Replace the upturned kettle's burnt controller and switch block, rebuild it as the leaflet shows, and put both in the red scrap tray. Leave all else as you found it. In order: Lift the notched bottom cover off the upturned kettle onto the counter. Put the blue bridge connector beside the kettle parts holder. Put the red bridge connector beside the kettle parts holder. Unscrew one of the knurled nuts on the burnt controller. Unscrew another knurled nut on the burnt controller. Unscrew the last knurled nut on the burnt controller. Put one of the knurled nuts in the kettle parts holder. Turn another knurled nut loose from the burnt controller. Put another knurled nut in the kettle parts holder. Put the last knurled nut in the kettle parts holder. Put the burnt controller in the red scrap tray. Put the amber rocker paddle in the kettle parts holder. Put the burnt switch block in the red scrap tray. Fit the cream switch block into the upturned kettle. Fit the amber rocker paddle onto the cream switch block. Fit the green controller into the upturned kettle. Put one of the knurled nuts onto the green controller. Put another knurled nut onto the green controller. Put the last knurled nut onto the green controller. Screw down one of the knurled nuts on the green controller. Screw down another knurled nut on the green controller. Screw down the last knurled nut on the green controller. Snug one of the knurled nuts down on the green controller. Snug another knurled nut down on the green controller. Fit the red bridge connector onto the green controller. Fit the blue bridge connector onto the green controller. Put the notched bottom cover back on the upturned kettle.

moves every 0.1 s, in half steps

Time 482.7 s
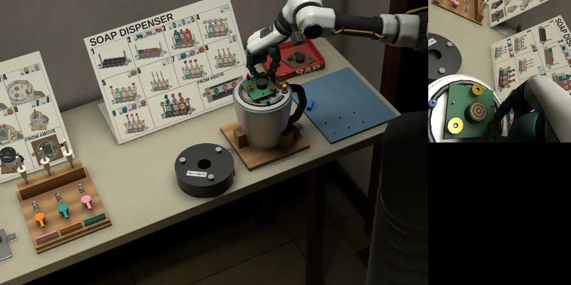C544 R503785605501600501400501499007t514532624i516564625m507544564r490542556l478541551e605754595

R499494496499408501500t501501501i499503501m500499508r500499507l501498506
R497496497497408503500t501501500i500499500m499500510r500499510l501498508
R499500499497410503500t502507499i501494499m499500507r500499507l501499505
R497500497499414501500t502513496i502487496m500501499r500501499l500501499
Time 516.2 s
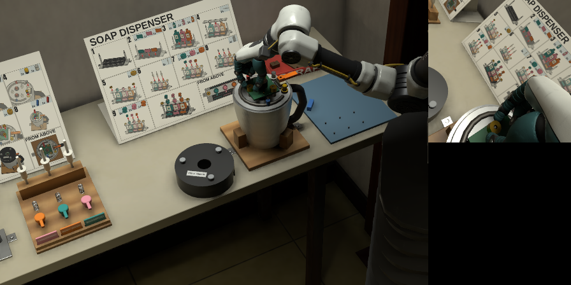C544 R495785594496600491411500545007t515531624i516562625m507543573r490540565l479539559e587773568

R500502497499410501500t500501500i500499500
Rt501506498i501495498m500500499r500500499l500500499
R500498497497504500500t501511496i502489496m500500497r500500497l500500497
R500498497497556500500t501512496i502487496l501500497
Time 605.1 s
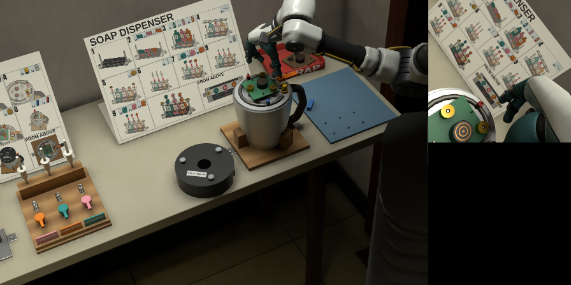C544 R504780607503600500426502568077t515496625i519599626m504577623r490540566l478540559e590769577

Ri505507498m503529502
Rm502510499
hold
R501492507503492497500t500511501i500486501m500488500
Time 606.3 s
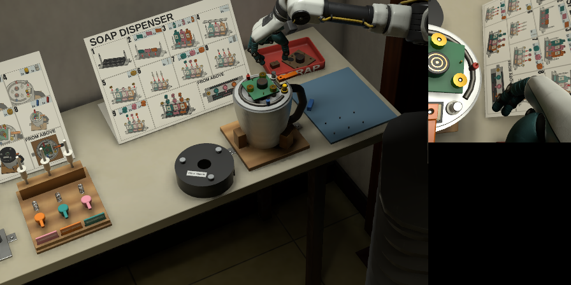C544 R511790626519598507402518510042t515517625i524573625m506575625r490540566l478540559e602749599

R544584546483460506500t500509500i500495500m500493500
R547582544486468511500t500509500i500496500m500495500
R547578538490476513500t500504500m500497500
R544568532494484514500t500501500i500499500m500499500
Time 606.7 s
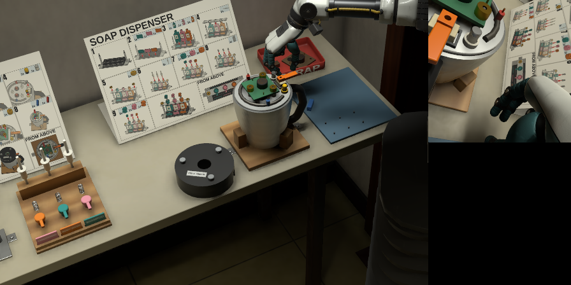C544 R520807635512599501402512485024t515527625i524566625m506567625r490540566l478540559e607744602

R540560525497488514500t501507498i499496499m500495499r500500499l501500499
R535552521499492513500t500502500i500501500m500499500r500500501l501499500
R530546515500496511500i500501500
R523538508501498507500r500500501
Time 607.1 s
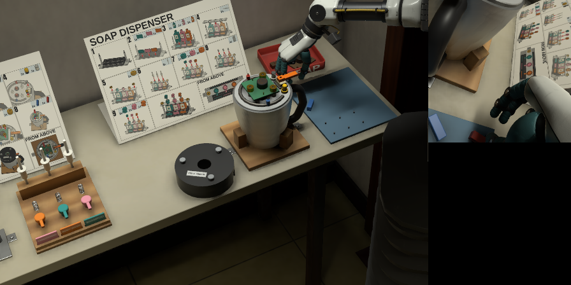C544 R527819640503600500402503479020t515529624i523565625m506565625r490540566l479539559e609744602

R516532504501498504500t500499500
R507520501
hold
R500500497
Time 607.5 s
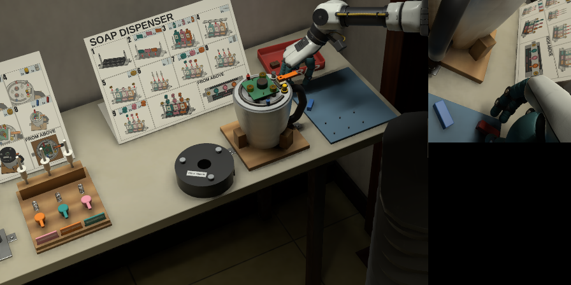C544 R529824641501600500402501478022t515529624i524566625m506565625r490540566l479539560e608746600

hold
hold
R499508499501500501500
R499520499
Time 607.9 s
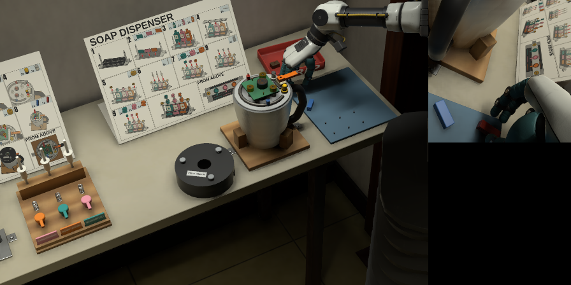C544 R529825641501600500402501478022t515528624i524566625m506565625r490540566l479539560e608747600

R499524499
R500518500500502500500
R501510499
R500504497t500505500i500495500m500495500
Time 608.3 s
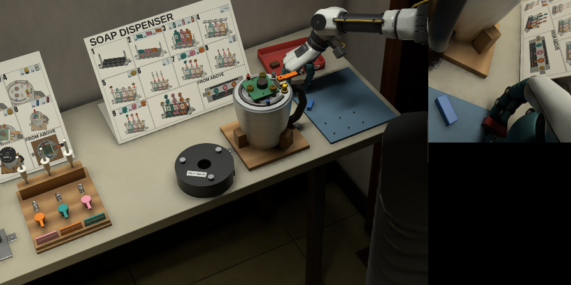C544 R529830641501600500402501479022t515528624i524566625m506565625r490540566l479539560e605750598

hold
Ri500495500m500495500
Rt500504500i500495500m500495500
Rt500504500i500495500m500495500
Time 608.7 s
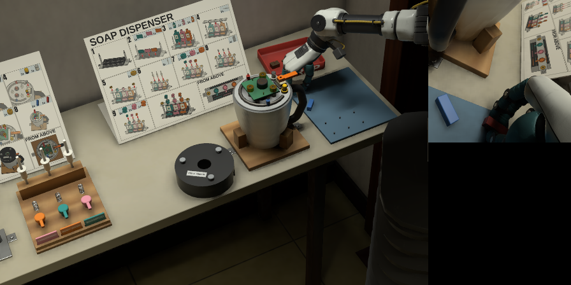C544 R529830641501600500402501479011t515533624i524560625m506559625r490540566l479539560e605751598

Rt500504500i500495500m500495500
Rt500503499i500498499m500498499
Rt501510496i499496498m500496497r500500498l500501498
Rt502517494i498494497m499494496r500500497l500500497
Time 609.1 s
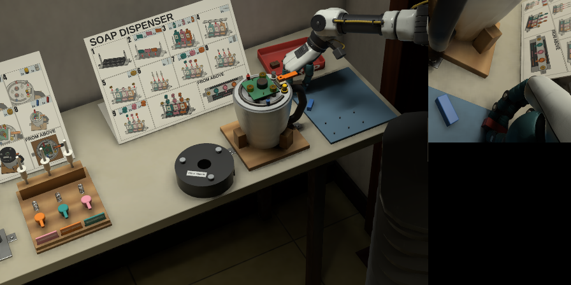C544 R529830641501600500402501479009t515534624i524558625m506557625r490540566l479539559e605751598

Rt502518493i498493497m499493496
Rt502516494i499492497m499492496r500500497l501500497
R500494497r500500497
R500490497t501515495l501501498
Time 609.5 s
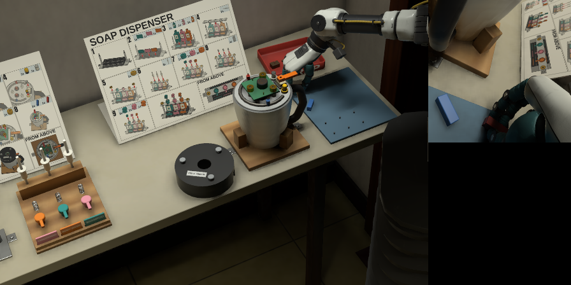C544 R529830641501600500402501479007t515536624i524558625m506557625r491540562l479539555e605751598

R500486497m500492497r499500497l500500498
R500482497
R500480497r500500497l500500498
R500480497
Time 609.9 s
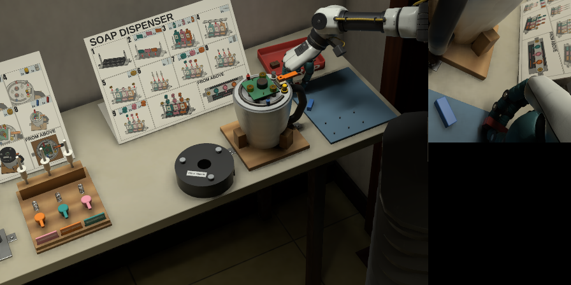C544 R529827641501600500402501479007t515535624i524558625m506557625r490540559l479539553e607749599

R500486497
Rr500501499l500501499
hold
hold
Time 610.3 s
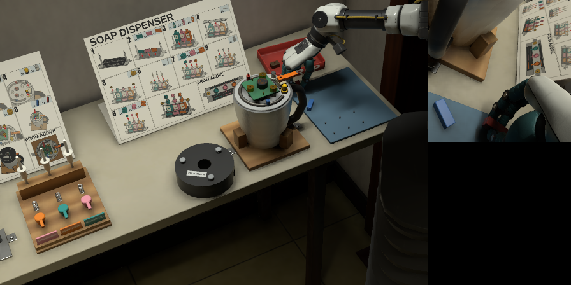C544 R529826641501600500402501479007t515535624i524558625m506557625r491541558l479540552e607748599

R493478496500496500500r499501499l500501499
R483458492499494499500
R472440486499492499500
R463432478500490497500r500501499
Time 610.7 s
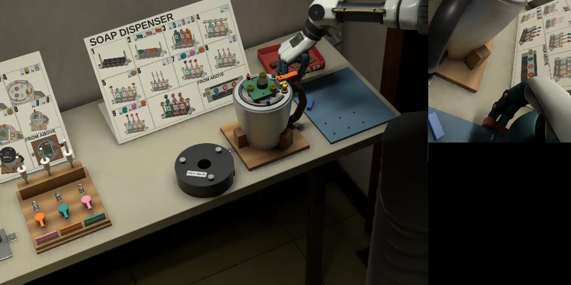C544 R525818639501600500403501474007t515535624i524558625m506557625r490541557l478541551e607746601

R455420472501488496500
R446410466501488496500
R440402461500488497500
R439402456501488499500
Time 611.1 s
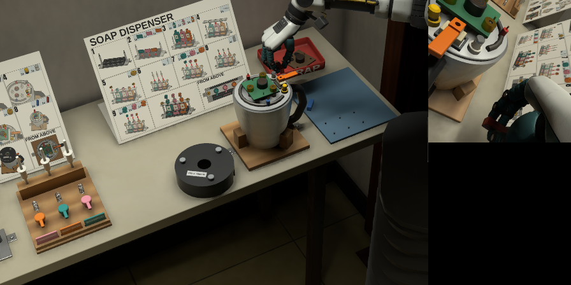C544 R514800633504600501406504466007t515535624i524558625m506557625r490542556l478541551e604743603

R440404449503490500500
R443410444504492501500
R449424441503492503500
R454438438503494503500
